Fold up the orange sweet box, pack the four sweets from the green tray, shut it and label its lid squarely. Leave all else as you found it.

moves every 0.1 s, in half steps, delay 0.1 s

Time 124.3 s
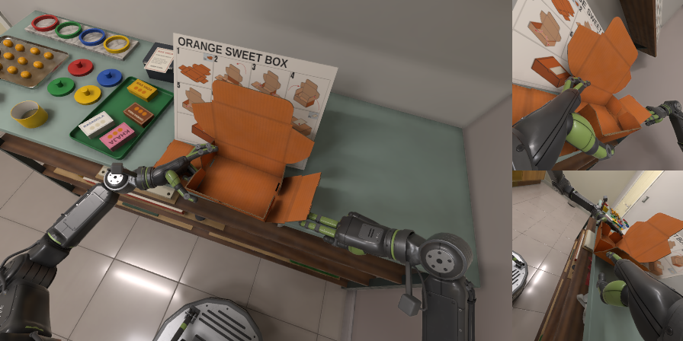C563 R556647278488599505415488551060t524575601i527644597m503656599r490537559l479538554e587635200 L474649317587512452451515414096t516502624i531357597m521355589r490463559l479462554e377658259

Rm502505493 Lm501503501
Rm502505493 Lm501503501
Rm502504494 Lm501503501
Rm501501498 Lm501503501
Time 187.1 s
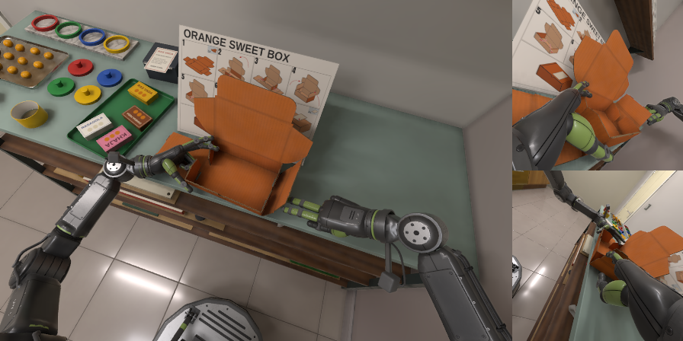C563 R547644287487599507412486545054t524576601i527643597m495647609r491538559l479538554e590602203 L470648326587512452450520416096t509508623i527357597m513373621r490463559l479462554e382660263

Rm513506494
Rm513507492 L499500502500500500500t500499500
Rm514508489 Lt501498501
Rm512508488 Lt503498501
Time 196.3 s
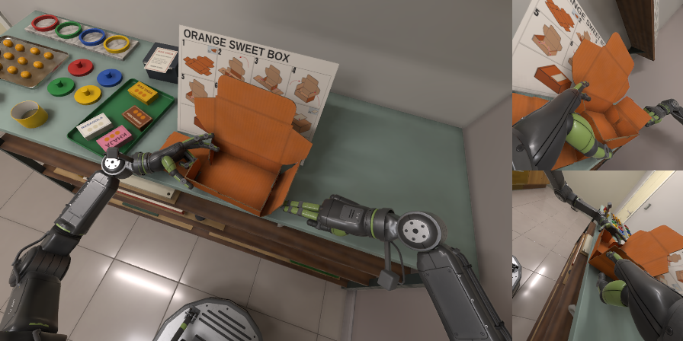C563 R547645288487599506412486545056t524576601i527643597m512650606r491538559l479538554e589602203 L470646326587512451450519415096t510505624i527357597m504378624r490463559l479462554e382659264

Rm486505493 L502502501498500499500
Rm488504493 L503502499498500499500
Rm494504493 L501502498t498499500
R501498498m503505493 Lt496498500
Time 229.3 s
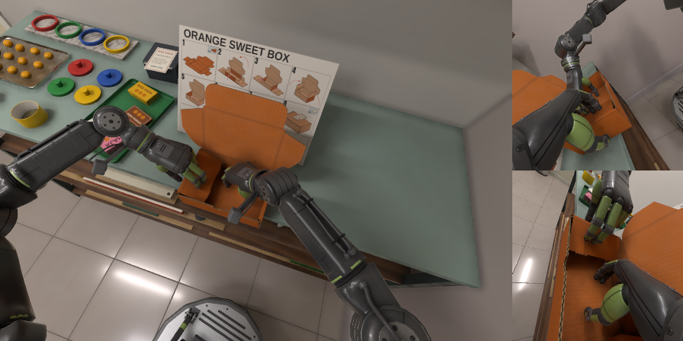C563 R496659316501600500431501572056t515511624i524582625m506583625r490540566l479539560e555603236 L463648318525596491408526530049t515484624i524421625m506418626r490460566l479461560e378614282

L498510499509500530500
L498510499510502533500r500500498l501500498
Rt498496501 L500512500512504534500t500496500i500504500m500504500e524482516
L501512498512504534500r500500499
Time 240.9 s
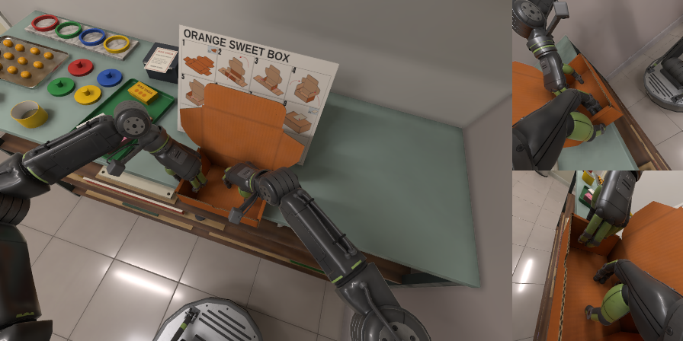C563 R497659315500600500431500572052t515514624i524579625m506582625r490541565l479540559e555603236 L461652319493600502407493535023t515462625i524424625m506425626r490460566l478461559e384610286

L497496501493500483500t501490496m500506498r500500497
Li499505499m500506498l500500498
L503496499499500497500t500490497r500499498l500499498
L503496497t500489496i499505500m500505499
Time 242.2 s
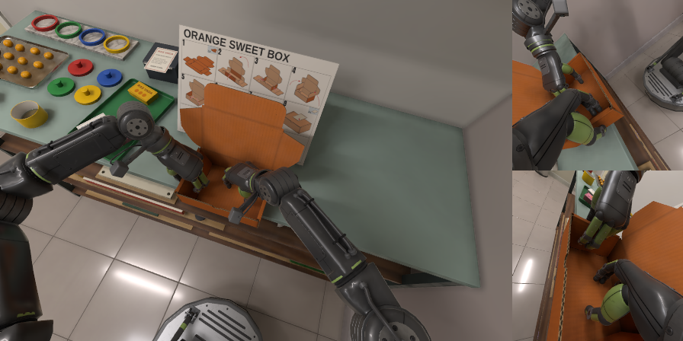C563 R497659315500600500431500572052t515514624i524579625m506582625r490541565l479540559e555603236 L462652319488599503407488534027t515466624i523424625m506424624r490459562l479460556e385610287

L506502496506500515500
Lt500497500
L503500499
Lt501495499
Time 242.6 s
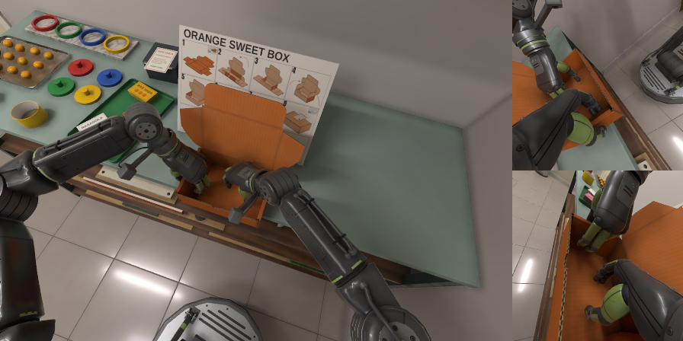C563 R497659315500600500431500572052t515514624i524579625m506582625r490541565l479540559e555603236 L462652318480598506408480534029t515467624i523423625m506424625r490459562l479460556e388609288

Lt501495499
Lt501492498i500503500m500503500r500500503l500501503
Lt502479492i499511499m499510498r500500501l500501501
L501498498t504466483i499518496m499517495r499499498l500500499
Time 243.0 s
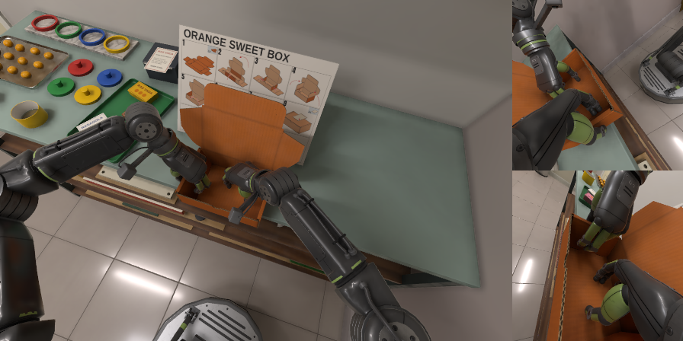C563 R497659316500600500431500572052t515514624i524579625m506582625r490541565l479540559e555603236 L462652319480598506408480534027t516466624i523424625m507425625r491459564l479461557e388609288

L501498498t504464481i499517496m499516495r499500497
L501498498t504464481i499516496m500516495r500500497l501499498
L501496498m500515495r500499497l501499498
Ll501499498
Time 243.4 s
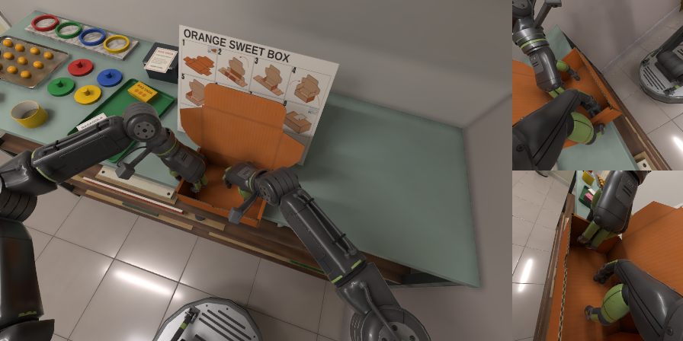C563 R496659316500600500431500572052t515514624i524579625m506582625r490541565l479540559e555603236 L461653319480598506408480534015t516461623i523432624m506432624r490459561l479460555e388609288

L503496497i499511497m499511496r500499497l500500498
L503496497499500497500m499509496l500500498
Lr500499498l500500498
L503496499499500496500r500500498
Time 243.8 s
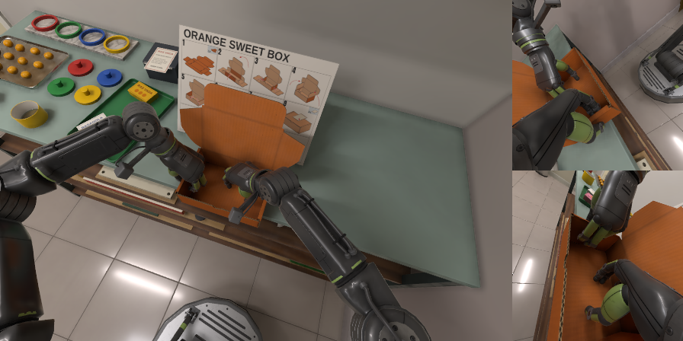C563 R497659316500600500431500572052t515514624i523579625m506582625r490541565l479540559e555603236 L460653319481598506408480534008t515459622i523435624m506435623r490457557l479459552e387610288

L503494499497500489500m500507497l500499499
L503494499493500483500t504470483
L500492500492498480500t504467482i498513496m500510497
L500492500492498478500
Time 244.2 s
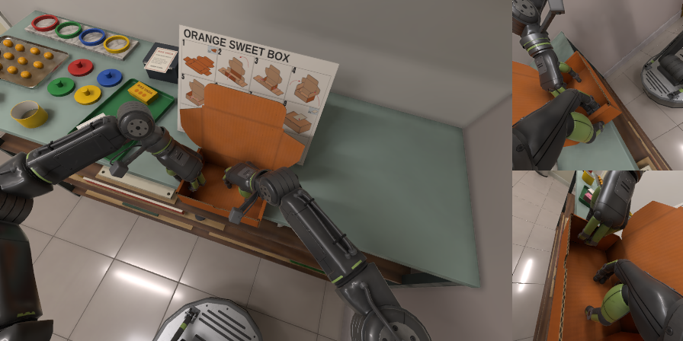C563 R497659316500600500431500572052t514514624i523579625m506582625r490541565l479540559e555603236 L460652319488599503407488536007t516458622i523436624m506437622r490456556l478458551e385611287

L497492501492498478500t504466481i499511497
L497494501492498480500t504465480e484502491
L500494500
hold
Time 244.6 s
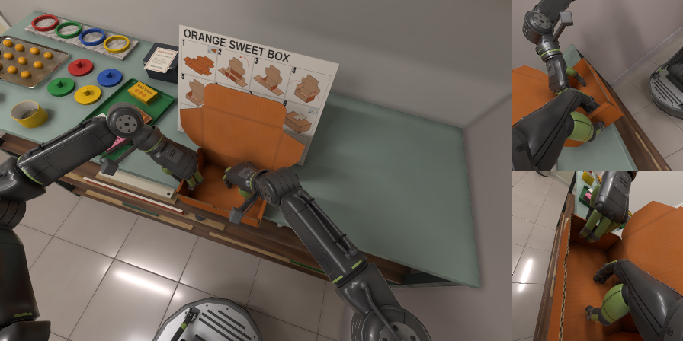C563 R497659316500600500431500572052t514514624i523579625m506582625r490541565l479540559e555603236 L460652319501600499407502536005t516458623i523438624m506438623r490456556l478458551e382612285

hold
L503502499498498499500t503469483i499508497m500506497
L503508499499498502500t501476488i499504498m500502499
L503516499499500504500t500481491i500501499m500499500
L503522497498500506500t499484493i500499500m500498500
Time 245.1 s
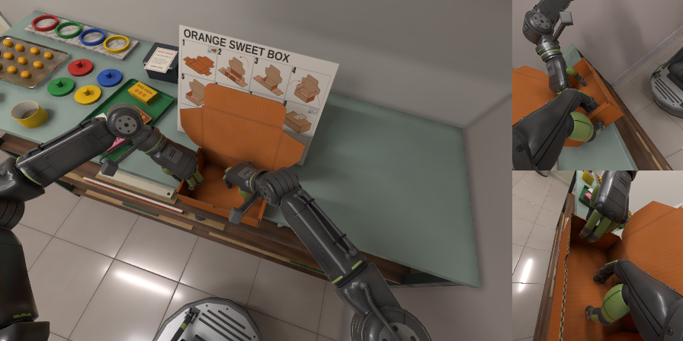C563 R497659315500600500431500572052t514514624i523579625m506582625r490541565l479540559e555603236 L460652319501600500407501536006t516459623i523437624m506438623r490456556l478458551e382612285

L503528497497500508500t498487495i500498501m500497501
L503534497497500508500t500488495m500499500
Lt500489496m500499500
Lt500489496i500499500m500499500
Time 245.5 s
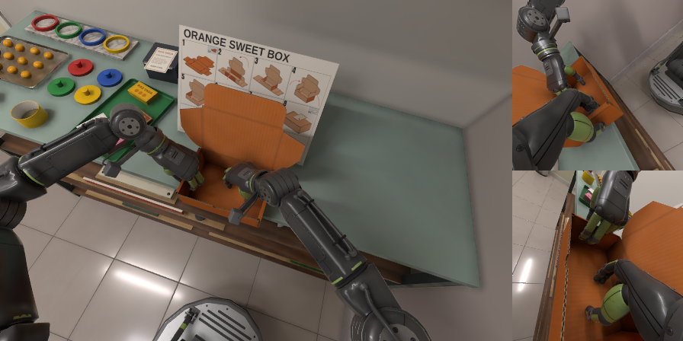C563 R497659315500600500431500572052t514514624i523580625m506582625r490541565l479540559e555603236 L461652319498600503407497536010t517460624i523435624m506436623r490457554l478458551e383612285

L499532497t500490497
Li500499500
Lt499490497i500499500m500499501
R501500503500500500500 L501500503500500500500
hold
Lt499490497i500501500m500501500
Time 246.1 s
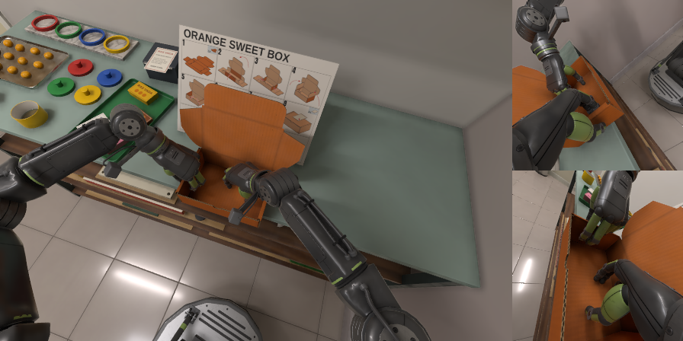C563 R497659315500600500431500573053t514513624i523580626m506582625r490541565l479540559e555603236 L461652319498600504407497537011t517460624i523434624m506434624r490457555l478458551e382612285

Lt500491497
hold
R501502496
R502506494498500499500 L502516494495500503500
R501514492496498499500 L501534492492500504500
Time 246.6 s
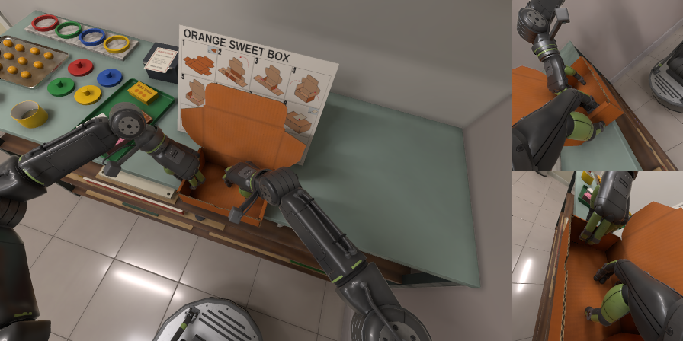C563 R497659316500600500431500573054t515512624i523581626m506582625r490541565l479540559e555603236 L461652320499600504407497536009t516459624i523435624m506435624r490457555l478458551e382611285

R501516492497498497500 L499538491t500491497
L496538492494500506500
hold
hold
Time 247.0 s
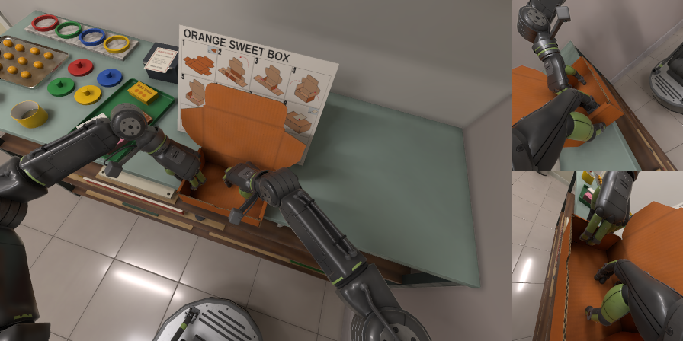C563 R497659315501600500431500573054t514513624i523583625m506582625r490541565l479540559e555603236 L462652320499600503407498536011t516461624i523435624m506435624r490457553l478458551e383612285

hold
R501500503500500500500 L501500503500500500500
hold
Li500501500m500501500
hold
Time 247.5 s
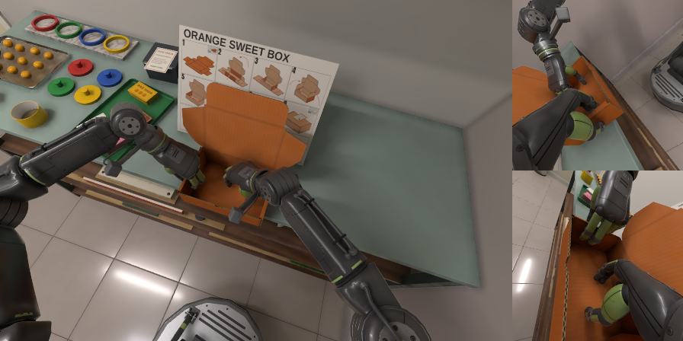C563 R497659316500600500432500573055t514511624i523581626m506582625r490541565l479540559e555603236 L462652320499600504407498536009t516458624i523434624m506435624r490457555l478458551e383612285

hold
R501508492498498499500 L499522491494500504500
R499514489497498497500 L496536486492500506500
L494538487491500508500
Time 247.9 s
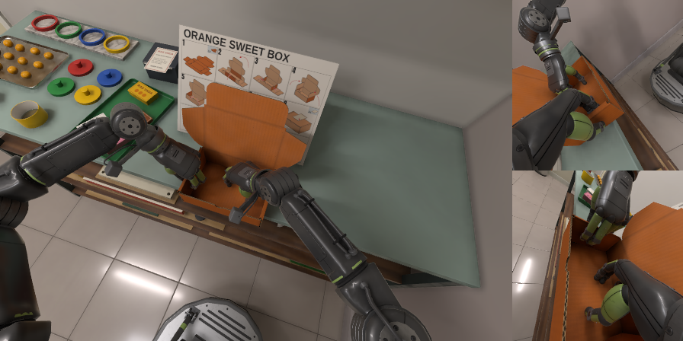C563 R497659316500600500431500573055t514513624i523583626m506582625r490541565l479540559e555603236 L462652320499600504407498536009t516459624i523435624m506436624r490457554l478458551e383612285

R498516493 L493538489
R498516493496498499500
hold
R499516496
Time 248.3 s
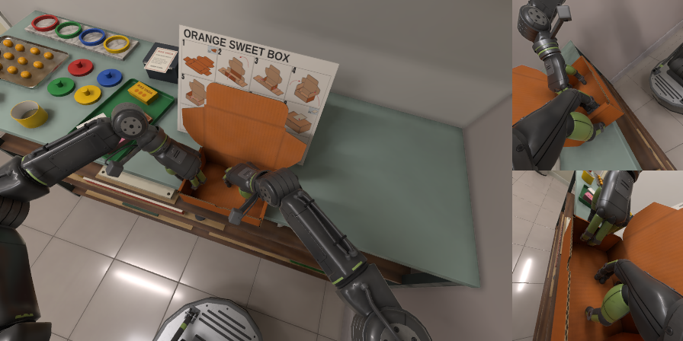C563 R497659315500600500431500573055t513513624i523584625m506582625r490541565l479540559e555603236 L462652320498600503407497536009t515460624i523435624m506436624r490457554l478458551e383612286

hold
hold
R500500500500500500500 L500500500500500500500
hold
Lt501490497
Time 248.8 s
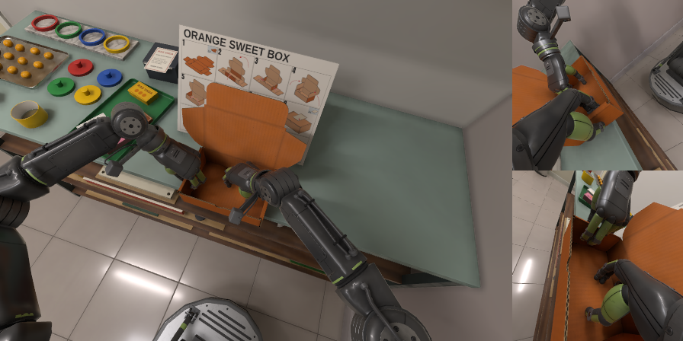C563 R497659316500600500431500573056t514511624i523582626m506582625r490541565l479540559e555603236 L462652320498600504407497536008t516459624i523435624m506436624r490457555l478458551e383612286

Lt500491497i500501500
hold
R501502496 L501502496t500494498
R501506496 L501500496498498506500t500499500i500500499
R501508496 L503498497498496512500t500502500i500498500m500498500
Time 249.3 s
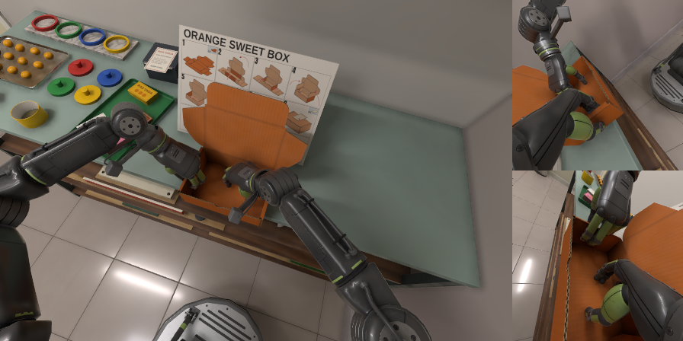C563 R497659316500600500431500573056t514511624i523582626m506582625r490541565l479540559e555603236 L462652320498600504407497536008t515459624i523435625m506436624r490457555l478458551e383612285

R501512496 L503496497500496513500
R501516496 L503494497501496511500m500499500
L501494498i500503500m500503500
L500496500499498502500i500506500m500506500
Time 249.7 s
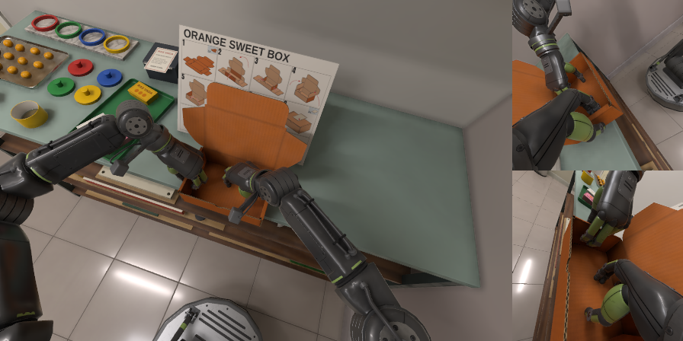C563 R497659316500600500431500573056t514511624i524582626m506582625r490541565l479540559e555603236 L462651320490599503406490533012t515461624i523433625m506434624r490457555l478458551e385611287

Li500507500
hold
Lt500498499i501500500m500501500r500503511l501503508
Lt502483493i499506497m500507497r500503509l501502507
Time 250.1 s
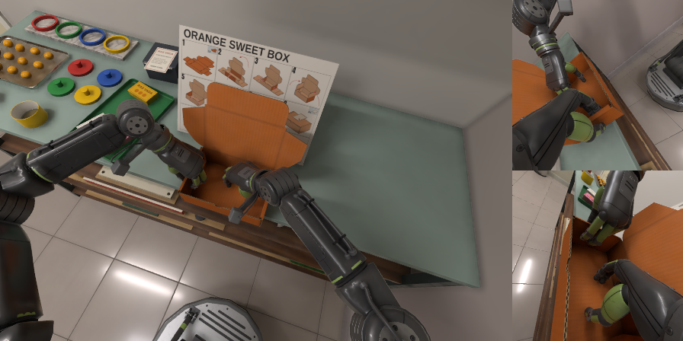C563 R497659316500600500431500573056t514511624i524582626m506582625r490541565l479540559e555603236 L462651320490599503406489532009t515461624i524438625m506437625r490457556l478458551e386611287

Lt504470485i498514495m499513494r500501504l501501503
Lt505465480i497518493m499518491r500500497l501500498
Li497518493r500500497l501500498
L501498498r500500497l500500498
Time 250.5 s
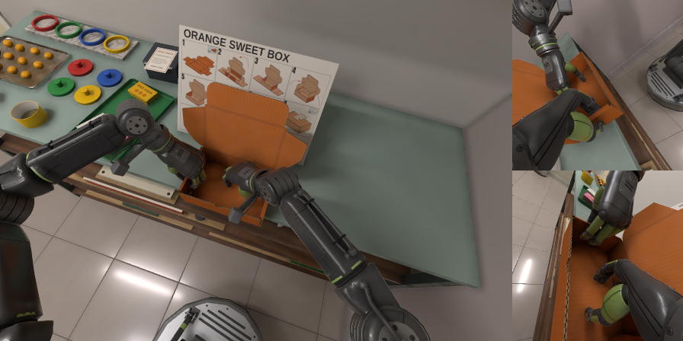C563 R497659316500600500431500573056t514511624i524581626m506582625r490541565l479540559e555603236 L462651320490599503406489532004t516457623i523439624m506439624r490460561l479461556e386611287

Lr500499497l500500498
Ll500500498
L501498498498500499500r500499498l500499498
L498496499498500493500
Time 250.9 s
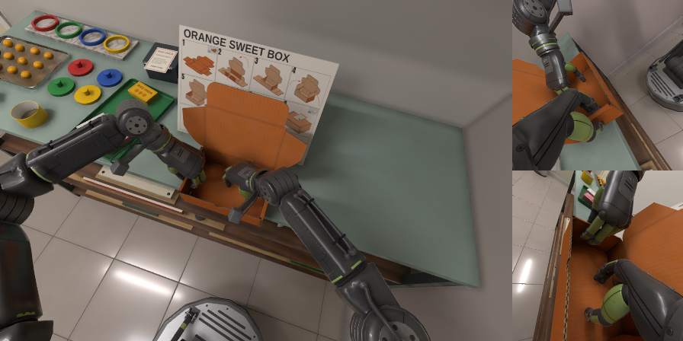C563 R497659316500600500431500573056t514511624i524581626m506582625r490541565l479540559e555603236 L462651320490599503406490532003t516457623i523439624m507439624r490459558l479460553e385611287

L498496499497500489500
L496494499496500486500r499499499l500499499
L496494499494500485500
L496492499494500485500
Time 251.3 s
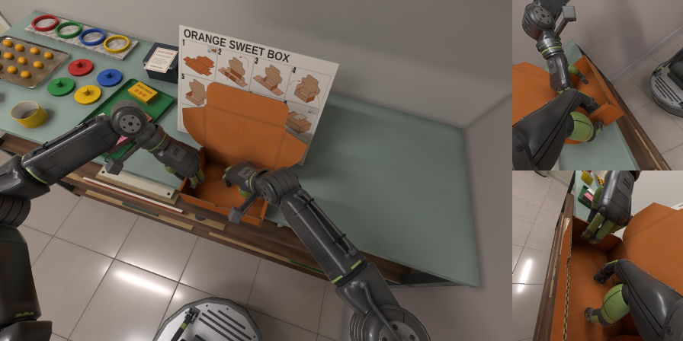C563 R497659316500600500431500573056t514511624i524581626m506582625r490541565l479540559e555603236 L461651320499600500406499533003t516457623i523438625m507439624r490458557l478459552e383612286

L497492501496500488500
hold
Lt504468482i498518493m498517491r500499499l500499499
L501492498499498497500
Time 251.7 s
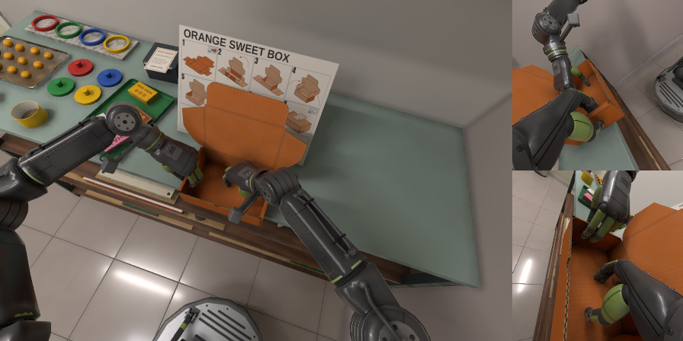C563 R497659316500600500431500573056t514511624i524582626m506582625r490541565l479540559e555603236 L461651320505600497406506533003t516457623i523438625m507439625r490457557l478459552e382613285

hold
hold
L501498498500500500500t504471484i497516493m501516492
L501504498501500503500t503477489i498513495m502513494
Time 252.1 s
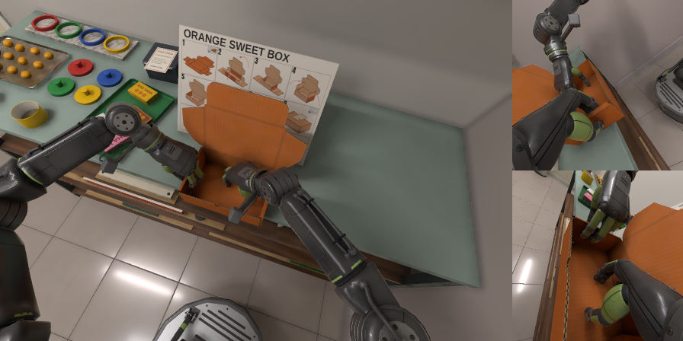C563 R497659316500600500431500573056t514511624i524582626m506582625r490541565l479540559e555603236 L461651320506600497406506533003t515457623i524439625m504439625r490456556l478458551e381613285

L503510499503502505500t502481492i499510496m501510495
L503514499t501484494i499509497m500509496
L501520496500500506500t501486494i499508497m499508496
L501526496500500506500t500488495
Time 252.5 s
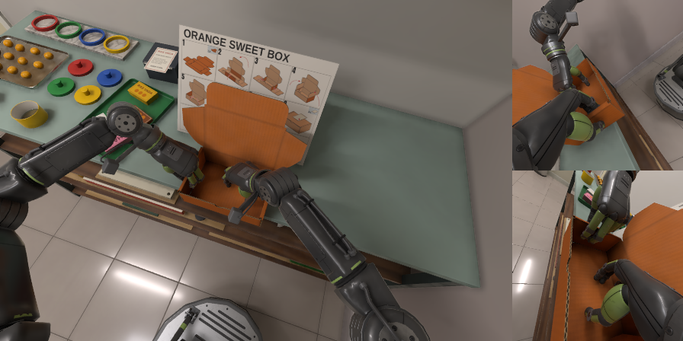C563 R497659316500600500431500573056t514511624i523582626m506582625r490541565l479540559e555604236 L461652320504600499406504533004t516457623i524438625m506439624r490456556l478458551e382613285

L503530497500502506500i499507498m500507497
L501534498497502508500t501487495i499505499m500505498
L501534498
Lt501487495
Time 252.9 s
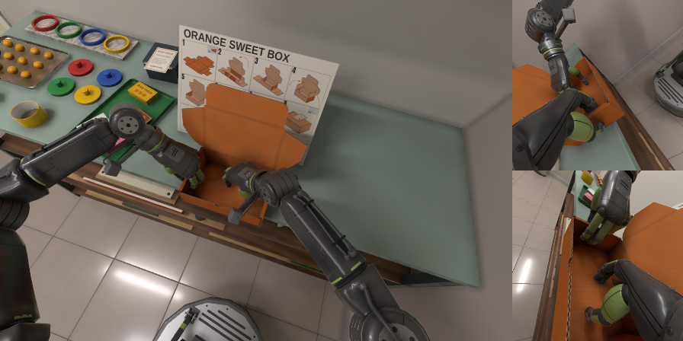C563 R497659316500600500431500573055t514512624i523582626m506582625r490541565l479540559e555604236 L462652320502600501406502534005t515459623i523439625m506440624r490456555l478458550e383613285

Lm500504499
Li499504499
Lt501488496
R503498499 L499528497496502505500t502480491i499508497m500507497r500501502l501501501
R503462499 L499520497t504469484i498514495m499513494
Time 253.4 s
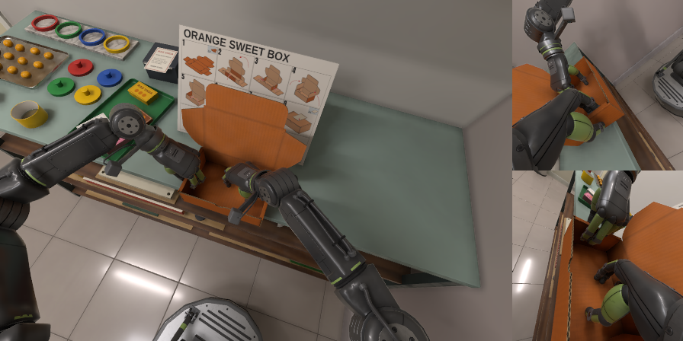C563 R497659316500600500432500573055t514512624i523582626m506582625r490541565l479540559e555604236 L462652320502600501406501534005t515459624i523439625m506440624r490456555l478458550e383614285

R500422500t501499501i501500500r500499501l500499501 L499514497494504504500t504468483i498514494r500501501
R501404498m500501500e493446496 L499506497495506503500t504468482i498515494m499514493r500500501
R509410491500504500500t500499500 L499500497t504468483
R523422480500512500500 L499492497497504501500t504469483
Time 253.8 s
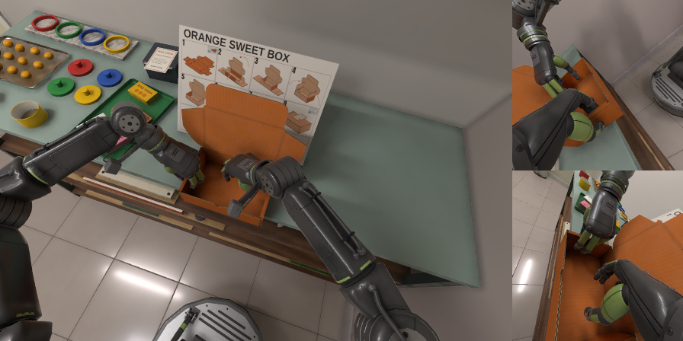C563 R497646316500600500431500573056t515511625i524583626m506582625r490540566l479539559e554597235 L462652320501600500407501537004t516458623i523439625m505440624r490457555l478459551e383613286

R540442469500522500500 L493488502497504501500t504470484
R556466460500528500500 L486492510t504471484i498515494m500513494
R562484453499532502500e554464451 L477496518t503472485i498514494
R564490454499534502500e549462447 L473498523
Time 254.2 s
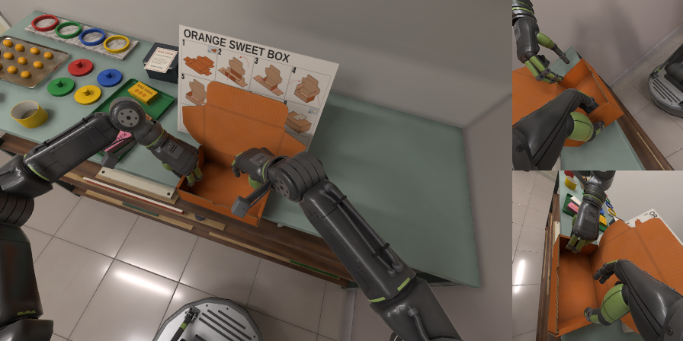C563 R507633309500600500446500584057t515511624i524583626m506583625r490540566l479539560e565585225 L459651322501600499408501539004t516458623i524439625m505440624r490457556l478459551e384613286

R563488456500536500500e540462448 L473498525500498500500
R563488458500534500500e536466449 L475498523
R563488456500534500500 L473498523
R563488456498534499500 L475498523
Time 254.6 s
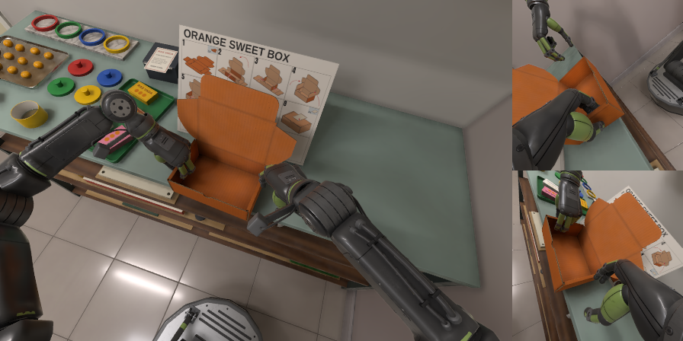C563 R519631301500600500467500594057t515511624i524583626m506583625r490540566l479539560e572578216 L454651328501600498408502538004t515458623i524439624m505439624r490457556l478459551e384613286

R563490456498534499500 L475498523
R563490456500534500500 L475498523500498500500e505494504
R563488456500534500500 L476498522e505490504
R563488456500534500500 L474498521e507494504
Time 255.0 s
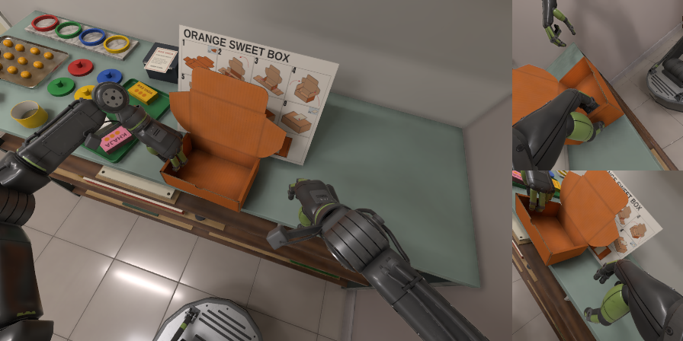C563 R533629292500600500493500600057t515511624i524583626m506583625r490540566l479539560e579574204 L448651333502600498408502538004t515458623i524439624m505439624r490457556l478459551e385612287

R561488455500534500500 L473498523e511502506
R563490456498534499500 L475498523501498503500e512498508
R563488456498534499500 L475498523
R563488456500534500500e511490455 L473496523500498500500
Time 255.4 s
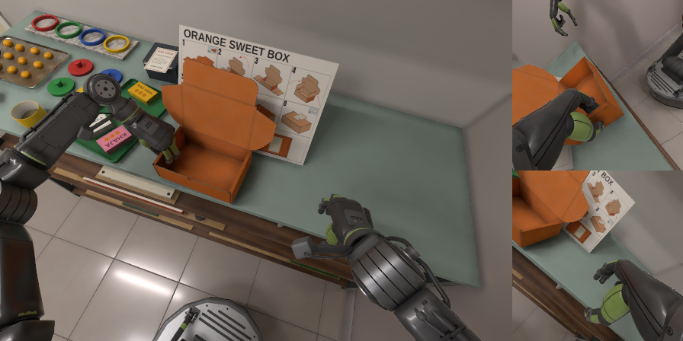C563 R547627282500600500519500598057t515511624i524583626m506583625r490540566l479539560e584571192 L443651339501600498407502537004t515458623i524439624m505439624r490457556l478459551e386612287

R563490456500534500500e511492455 L479498518
R563488456498534499500e510496457 L491498508
R550490464498528499500e508498469
R525496481500514500500e503500486
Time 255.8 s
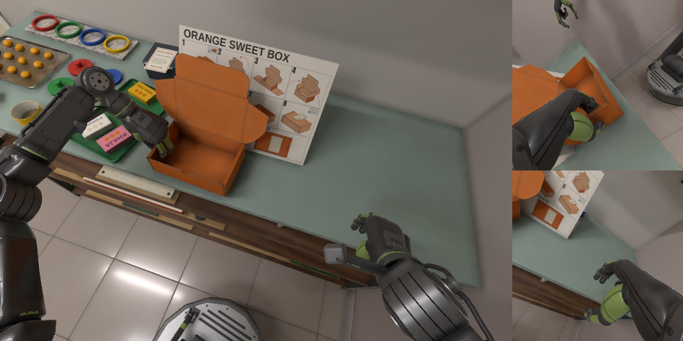C563 R561625273500600500544500590057t515511624i524583626m506583625r490540566l479539560e587569182 L438651343501600498407502537004t515458623i524439624m505439624r490457556l478459551e388611289

hold
hold
hold
Lt502484493i499508497m500508496
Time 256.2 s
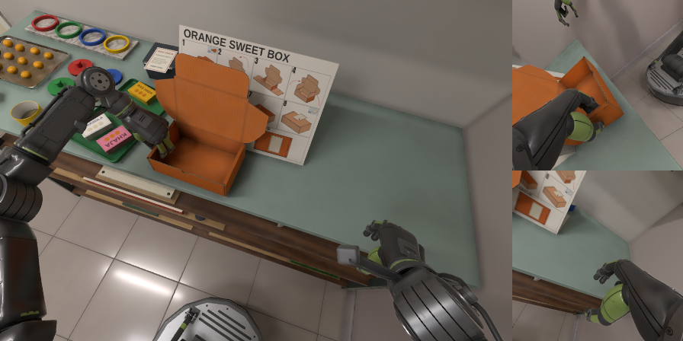C563 R564624271500600500550500587057t515511624i524583626m506583625r490540566l479539560e587569180 L438651343501600498407502537004t515458623i524439624m505439624r490457556l478459551e388611289

Lt500498500i500501500m500501500
L501496498t500502500i500498500m500498500
Lt500504500i500496500m500496500
Lt500513500i500490500m500491500r500501502l500501501
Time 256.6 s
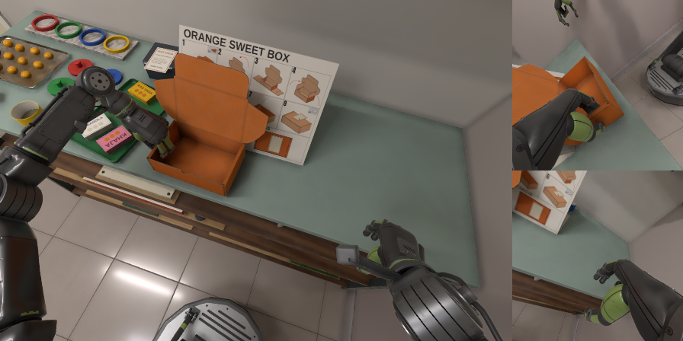C563 R564624271500600500550500587057t515511624i524583626m506583625r490540566l479539560e587569180 L438651343501600498407502536008t515460624i524437625m505438625r490457556l478459551e388611289

Lt500529500i500479501m500479501r500502503
Lt500523501i500484501m501484501r500503505l501502505
Lt500514500i500493500m501492500r500501506l501501504
Lr500501505
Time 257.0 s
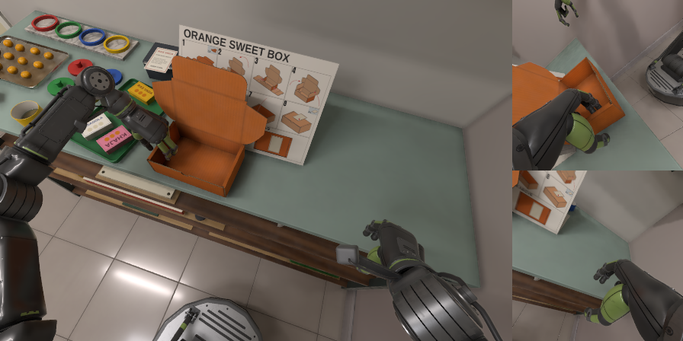C563 R564624271500600500550500587057t515511624i524583626m506583625r490540566l479539560e587569180 L438651343501600498407502537051t515485624i524419626m506419626r490460560l478461555e388611289

Lr500500504l500500502
hold
Lr500500502l500500502
hold
Ll500500502
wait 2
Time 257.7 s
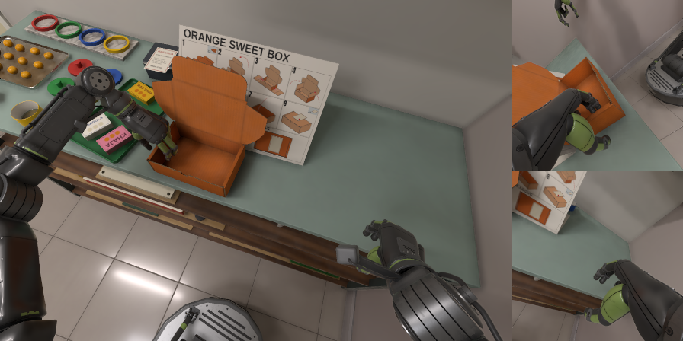C563 R564624271500600500550500587057t515511624i524583626m506583625r490540566l479539560e587569180 L438651343501600498407502537052t515487624i524420625m506420625r490460566l478461559e388611289

L501484498
L501456498l501500500
L501436496
L501434496
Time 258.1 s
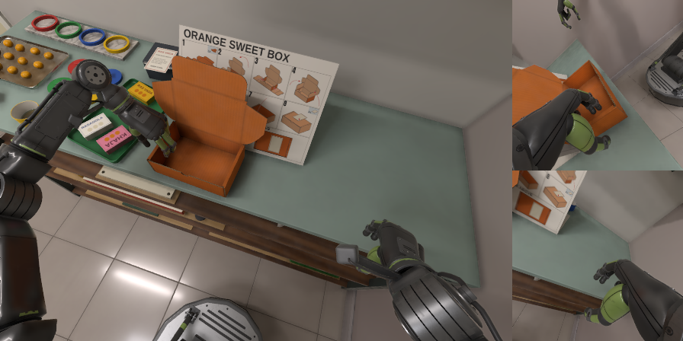C563 R564624271500600500550500587057t515511624i524583626m506583625r490540566l479539560e587569180 L438645343501600498407502536052t515487624i524420625m506420625r490460566l479461559e389610289

L503446497500498500500
L509462497500492500500
L516476495499486502500
L525482494500478500500
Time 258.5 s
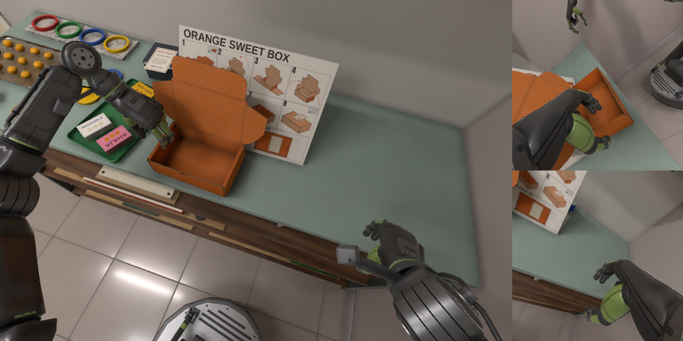C563 R564624271500600500550500587057t515511624i524583626m506583625r490540566l479539560e587569180 L440635343501600498405502533052t515487624i524420625m506420625r490460566l479461559e390606290

L532486492500470500500
L535488491500466500500
L537488489502466501500e480494489
L539488490502466501500e484494491
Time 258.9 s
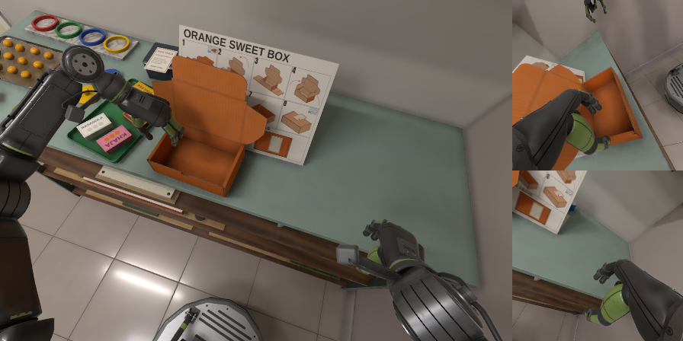C563 R564624271500600500550500587057t515511624i524583626m506583625r490540566l479539560e587569180 L447633342501600498401501510052t515487624i524420625m506420625r490460566l479461559e387606288

L539486492500466500500e491492495
L537488491500466500500
L537488491500466500500
L539488490500464500500
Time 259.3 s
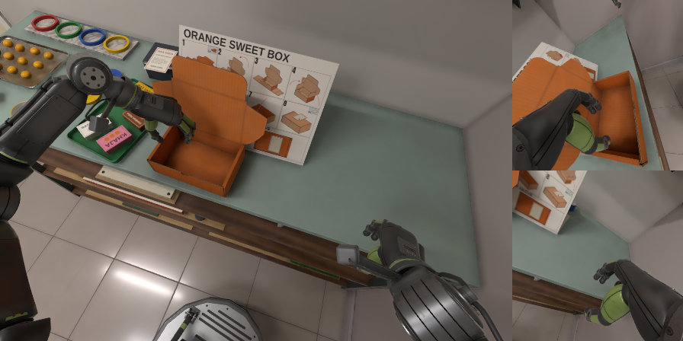C563 R564624271500600500550500587057t515511624i524583626m506583625r490540566l479539560e587569180 L455631340500600499401500484052t515487624i524420625m506420625r490460566l479461559e384604286

L539486490500464500500
L539486490500466500500
L537488491502466501500
L539488492502464501500
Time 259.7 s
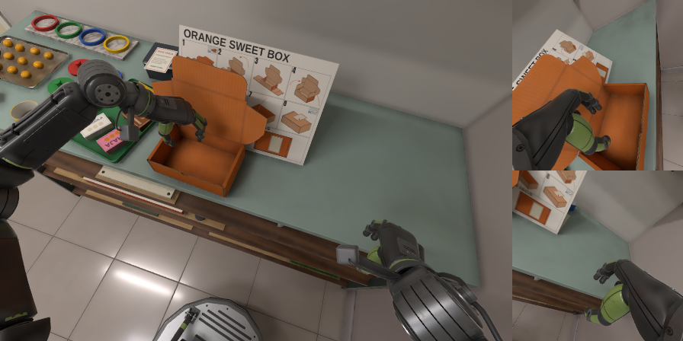C563 R564624271500600500550500587057t515511624i524583626m506583625r490540566l479539560e587569180 L464628339500600499409500459052t515487624i524420625m506420625r490460566l479461559e385603286

L539488492500466500500
L537488489500466500500
L537488489500464500500
L537488491500464500500e527476509
